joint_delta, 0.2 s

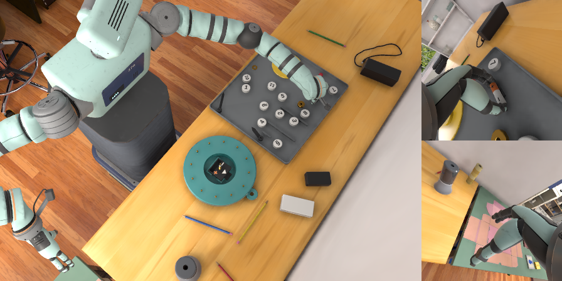R joints 126 141 -95 131 -121 88 -170, 361 -481 262, 1 0 -100, 94 -34 1, 81, tips 13 -10 103, 18 89 104, 3 90 105. L joints 71 55 -55 49 75 -104 133, 640 501 18, 1 0 -100, -3 -100 0, 48, tips 13 -9 105, 20 -69 105, 5 -69 105. Torso joints 157. Base. Camera 718 -310 1198, -23 31 -92, 79 61 1

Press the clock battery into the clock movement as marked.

L502503502505504493502485t501490499i499506500m500506499 B500500500
